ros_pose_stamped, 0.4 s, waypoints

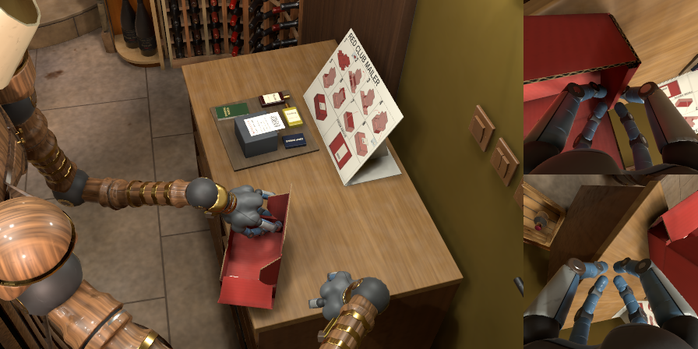R 677 -239 881, -3 48 -88, 23 86 46, 22, tips 0 -21 179, 21 0 179, 0 21 179, -21 0 179. L 645 70 861, 68 -2 -73, -19 96 -20, 28, tips 0 24 179, 24 0 179, 0 -24 179, -24 -1 179. Base. Camera 224 -901 2329, 24 59 -77, 93 -38 0
right_pose: {position: {x: 0.6768, y: -0.2387, z: 0.8806}, orientation: {x: -0.109, y: -0.963, z: -0.242, w: 0.041}}
right_gripper: {position: 0.0218}
right_thumb: {thumb_x: 0.0000, thumb_y: -0.0207, thumb_z: 0.1791}
right_index: {index_x: 0.0206, index_y: -0.0003, index_z: 0.1789}
right_middle: {middle_x: 0.0002, middle_y: 0.0207, middle_z: 0.1789}
right_ring: {ring_x: -0.0209, ring_y: 0.0000, ring_z: 0.1792}
left_pose: {position: {x: 0.6450, y: 0.0703, z: 0.8610}, orientation: {x: -0.127, y: 0.923, z: -0.059, w: 0.360}}
left_gripper: {position: 0.0276}
left_thumb: {thumb_x: 0.0000, thumb_y: 0.0237, thumb_z: 0.1788}
left_index: {index_x: 0.0237, index_y: -0.0001, index_z: 0.1788}
left_middle: {middle_x: -0.0002, middle_y: -0.0235, middle_z: 0.1786}
left_ring: {ring_x: -0.0240, ring_y: -0.0006, ring_z: 0.1790}
base: {forward: 0.0000, left: 0.0000, turn_left: 0.000}

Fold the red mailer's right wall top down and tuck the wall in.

right_pose: {position: {x: 0.6687, y: -0.2661, z: 0.8871}, orientation: {x: -0.149, y: -0.944, z: -0.294, w: 0.000}}
right_gripper: {position: 0.0221}
right_thumb: {thumb_x: 0.0000, thumb_y: -0.0210, thumb_z: 0.1794}
right_index: {index_x: 0.0212, index_y: -0.0004, index_z: 0.1791}
right_middle: {middle_x: 0.0000, middle_y: 0.0209, middle_z: 0.1793}
right_ring: {ring_x: -0.0208, ring_y: 0.0000, ring_z: 0.1792}
left_pose: {position: {x: 0.6444, y: 0.0713, z: 0.8614}, orientation: {x: -0.127, y: 0.922, z: -0.059, w: 0.360}}
left_gripper: {position: 0.0279}
left_thumb: {thumb_x: 0.0000, thumb_y: 0.0237, thumb_z: 0.1784}
left_index: {index_x: 0.0238, index_y: 0.0005, index_z: 0.1787}
left_middle: {middle_x: -0.0002, middle_y: -0.0238, middle_z: 0.1786}
left_ring: {ring_x: -0.0240, ring_y: -0.0001, ring_z: 0.1790}
